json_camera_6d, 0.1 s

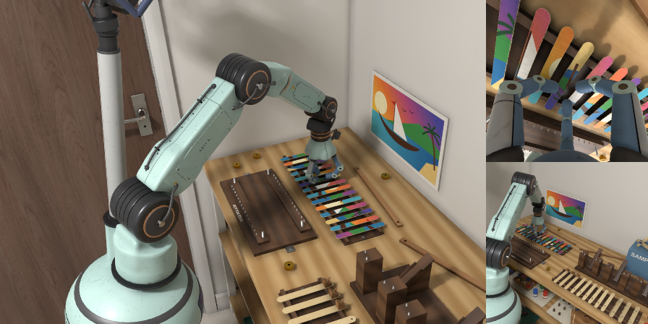R 246 50 1523, 9 84 54, 31 49 -81, 30, tips 0 -23 133, 20 11 133, -20 11 133. Base. Camera 1691, -10 -84 -54
{"arm": {"position": [0.246, 0.050, 1.523], "rotation": [0.947, -0.240, 0.214, 0.309, 0.493, -0.813], "gripper": 0.030, "thumb": [0.000, -0.023, 0.133], "index": [0.020, 0.011, 0.133], "middle": [-0.020, 0.011, 0.133]}, "base": [0.000, 0.000, 0.000]}

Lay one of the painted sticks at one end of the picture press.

{"arm": {"position": [0.247, 0.055, 1.525], "rotation": [0.946, -0.241, 0.215, 0.311, 0.493, -0.813], "gripper": 0.030, "thumb": [0.000, -0.023, 0.133], "index": [0.019, 0.012, 0.133], "middle": [-0.019, 0.012, 0.133]}, "base": [0.000, 0.000, 0.000]}
